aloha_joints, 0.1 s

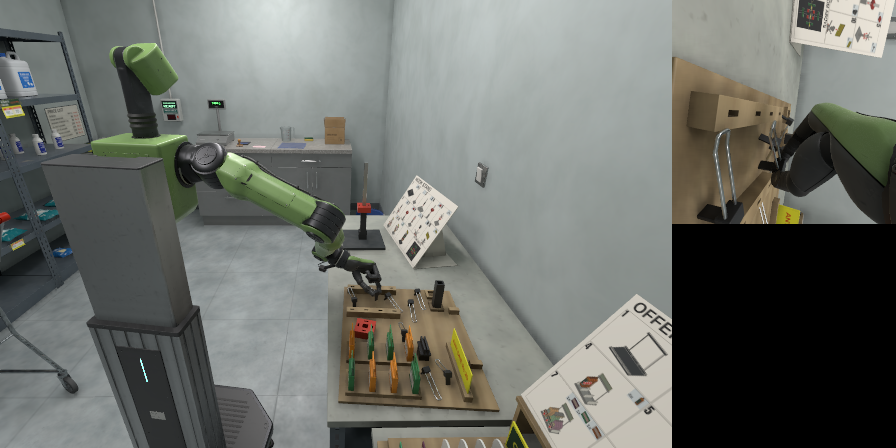R joints -46 67 104 -89 67, 159 -629 911, -62 -55 -56, 66 -75 1, 5, tips 15 32 124, 16 60 125, 6 44 66, -10 41 57. Torso joints 794. Base. Camera -781 -613 1579, 90 12 -42, 13 -99 1
[-0.799, 1.173, 1.807, -1.556, 1.168, 0.05, 0.015, 0.032, 0.124, 0.016, 0.060, 0.125, 0.006, 0.044, 0.066, -0.010, 0.041, 0.057, 0.794, 0.000, 0.000, 0.000]

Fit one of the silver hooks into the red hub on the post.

[-0.798, 1.170, 1.805, -1.553, 1.166, 0.00, 0.016, 0.047, 0.120, 0.017, 0.047, 0.121, 0.006, 0.044, 0.064, -0.010, 0.042, 0.056, 0.823, 0.000, 0.000, 0.000]
